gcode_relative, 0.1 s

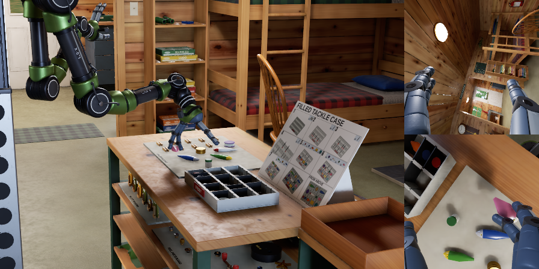R 549 -188 85, -11 -27 -96, -70 71 -12, 126, tips 0 -104 126, 12 78 144, -12 45 147. L 410 588 477, 64 71 29, 19 22 -96, 126, tips 0 75 145, 12 -74 147, -12 -74 147. Base. Camera -190 -2226 718, 35 90 -26, 93 -36 1

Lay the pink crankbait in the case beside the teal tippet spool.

T1 G91 G1 X5.1 Y-21.1 Z2.2 A0.2 B0.3 C0.4 S126.1
